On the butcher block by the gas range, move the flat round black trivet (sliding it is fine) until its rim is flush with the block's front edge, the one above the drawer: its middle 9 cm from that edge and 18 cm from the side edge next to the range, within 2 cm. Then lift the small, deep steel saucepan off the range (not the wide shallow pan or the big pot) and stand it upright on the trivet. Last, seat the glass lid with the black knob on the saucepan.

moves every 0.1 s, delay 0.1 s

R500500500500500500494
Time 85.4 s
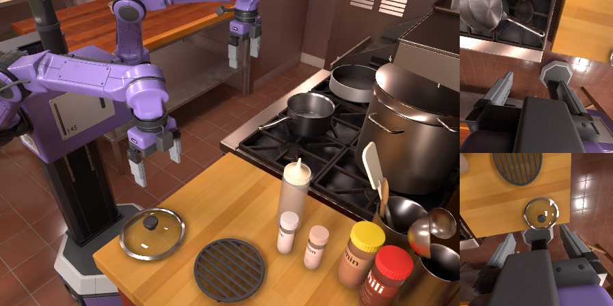C540 R462643407500600500435500424094e383598435 L514629520500600500435500424094e431585522

R503503498499500499500
R508508495498499497482
R517517489495498493500
R527527483492497489481
R535536478489496486500
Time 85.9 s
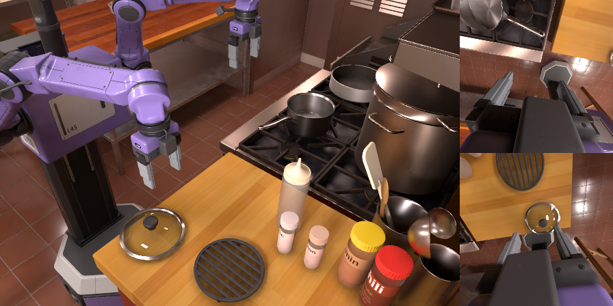C540 R465647405505600497436501423056e384599435 L514629520500600500435500424094e431585522

R540540476488496484481
R542541474488495483500
R543541474487495483481
R543541474487495483500
R543541475487496483487
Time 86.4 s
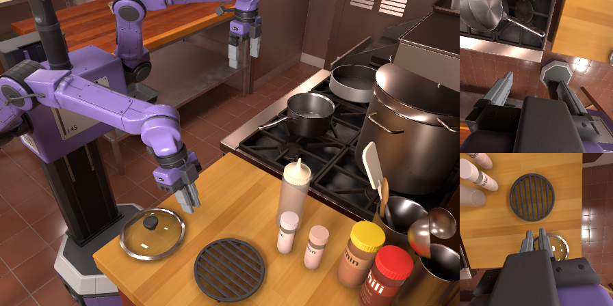C540 R482664395528594481442501419013e388603435 L514629520500600500435500424094e431585522

R541541475488496484500
R539543476489496485500
R535545479492497489500
R531548482495498493500
R524543486
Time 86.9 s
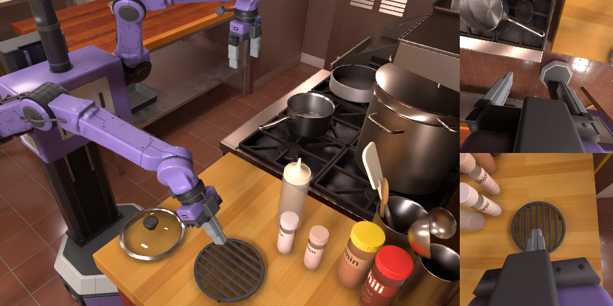C540 R499682385547583470446500416000e397616432 L514629520500600500435500424094e431585522

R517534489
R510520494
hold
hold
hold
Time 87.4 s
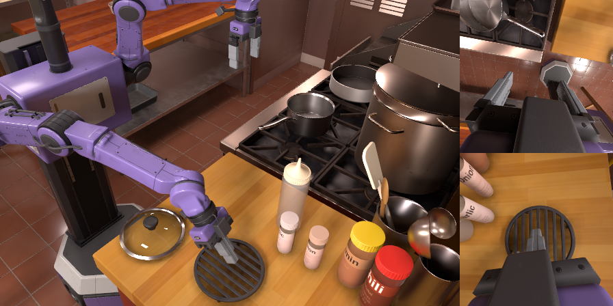C540 R505694381549582469447500415000e402633429 L514629519500600500435500424094e431585522

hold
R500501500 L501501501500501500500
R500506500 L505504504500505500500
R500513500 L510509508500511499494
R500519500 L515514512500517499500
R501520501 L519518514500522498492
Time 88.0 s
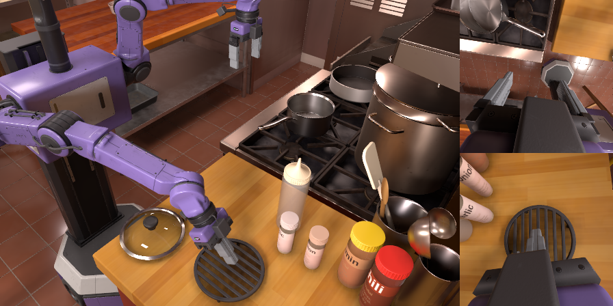C540 R505695381549582469447500415000e402634429 L515630521500600500432500427092e432585523

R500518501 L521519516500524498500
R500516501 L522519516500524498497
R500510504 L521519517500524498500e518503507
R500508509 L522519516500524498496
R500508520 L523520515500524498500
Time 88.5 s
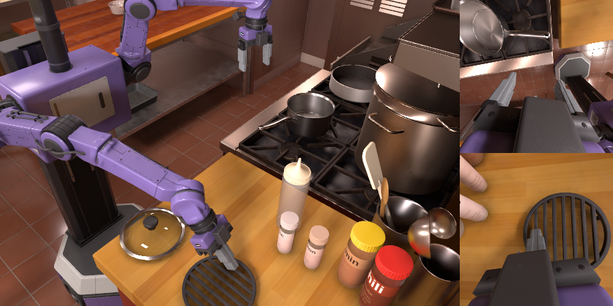C540 R505701381550581469447500415000e403637429 L524638528503600499411502454081e439585526

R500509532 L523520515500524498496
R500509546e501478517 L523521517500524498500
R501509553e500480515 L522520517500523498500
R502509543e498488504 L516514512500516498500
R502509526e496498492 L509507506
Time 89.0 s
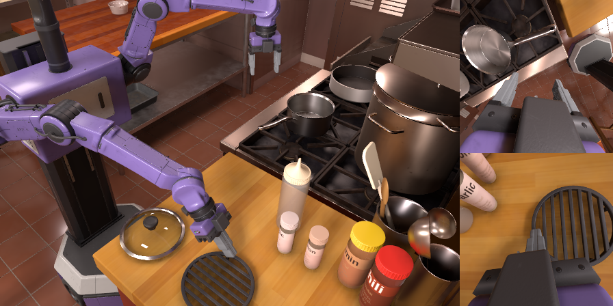C540 R505701393550581467446499416000e403628435 L533646534505600498401504489073e447587531

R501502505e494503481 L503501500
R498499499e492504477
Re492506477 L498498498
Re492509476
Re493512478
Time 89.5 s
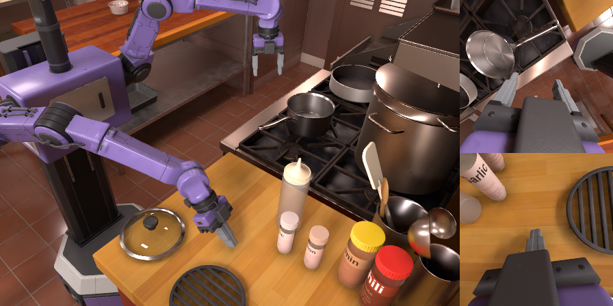C540 R505703399549582469447500415000e401628430 L535648536506600497400506496073e449587533

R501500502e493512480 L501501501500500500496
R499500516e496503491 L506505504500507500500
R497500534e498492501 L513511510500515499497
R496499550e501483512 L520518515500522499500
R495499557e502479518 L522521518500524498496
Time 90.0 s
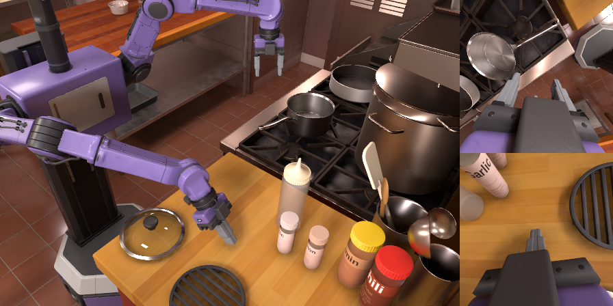C540 R505703404549582470447500415000e399631423 L537649537506600497400506503066e451588534

R493500557 L522521517500524498500
R490501555 L521519515500524498496
R488501554 L521518515500524498500
R487501554e501484521 L521518516500524498497
R486500554e500490513 L522520517500524497500
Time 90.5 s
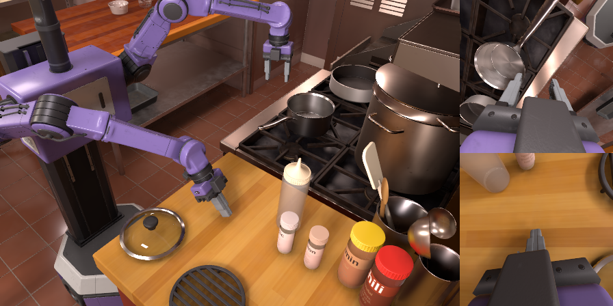C540 R501703428549582469447500415000e400622433 L546658544506600495408508539058e460592541

R485500552e500496506 L521520517500524497496
R485500546e501500502 L521519515500524497500
R487500540e501501502 L521519515500523498500
R490500529 L523523517500518498500
R493500520 L524526519500512499500
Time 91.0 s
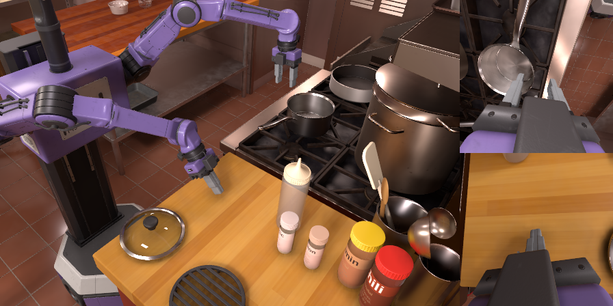C540 R495703449549582469447500415000e400619437 L556666551507599492428510569051e469599549

L522526517500506499500
L518521514
R499500500 L511513508
hold
hold
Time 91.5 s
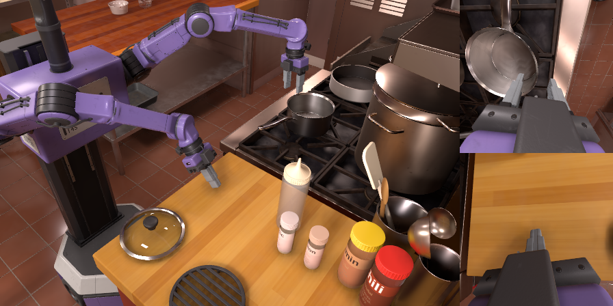C540 R493703454549582469447500415000e400618438 L565677558507599492436511576051e478610554

R500500500
hold
R500500499
R500496494
R499491487
R499482473
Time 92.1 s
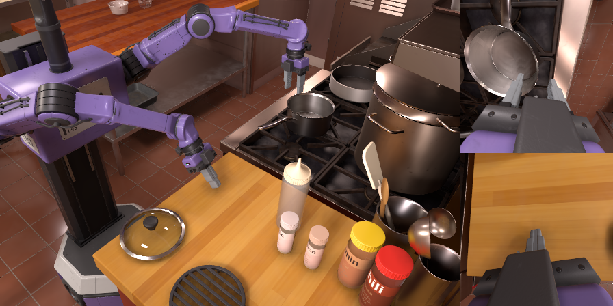C540 R493703454549582469447500415000e400618438 L565677558507599492436511576051e478610554

R499475460e485492474
R499472448e482493467
R499475442e481497465
R499483438e482501467
R499490436e483506469
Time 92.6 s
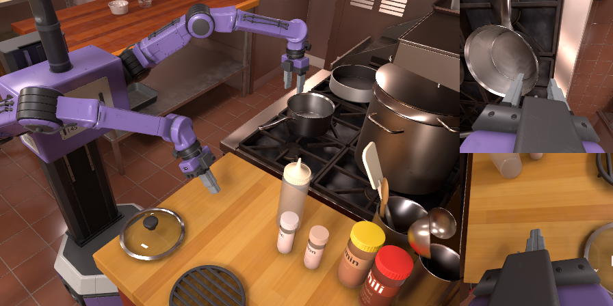C540 R493693437549582469447500415000e394615427 L565677558507599492436511576051e478610554

R499496435e485511470
R499499435e486513472
R498501434e487516473
R498501434e489517476
R498501434e490520478
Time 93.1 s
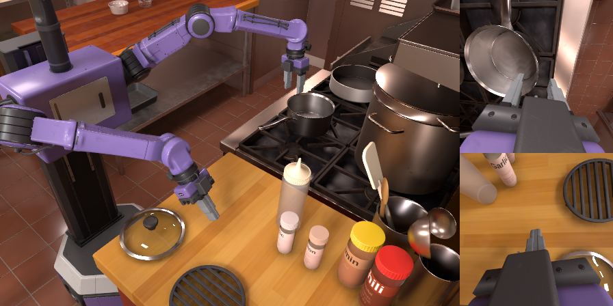C540 R493691409549582470447500415000e387619414 L565677558507599492436511576051e478610554

R499501435e492522481
R499501435
R498502435
R498503436
R499505439
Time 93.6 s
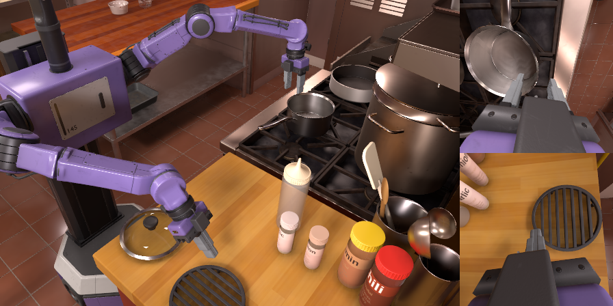C540 R493692381549582470447500415000e384629406 L565677558507599492436511576051e478610554

R499505451
R499505466
R499502482
hold
R500499498
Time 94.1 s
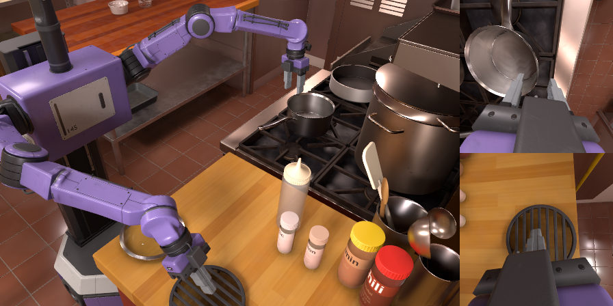C540 R492694361549582470447500415000e387639406 L565677558507599492436511576051e478610554

hold
hold
R501506500
R500513500
R500519500
R500521500
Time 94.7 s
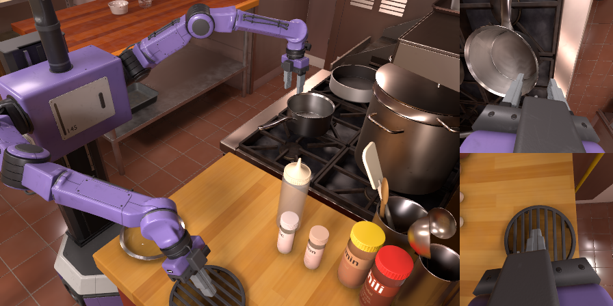C540 R492695361549582469447500415000e387640406 L565677558507599492436511576051e478610554

R500519501
R500515501
R501509504
R503508510
R508509520e503500504
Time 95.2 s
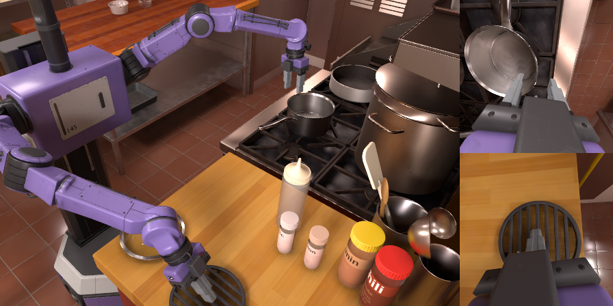C540 R492701361550581469447500415000e388642406 L565676558507599492436511576051e478610554

R513509532e505500506
R516508542
R518508550
R518508555
R517508557
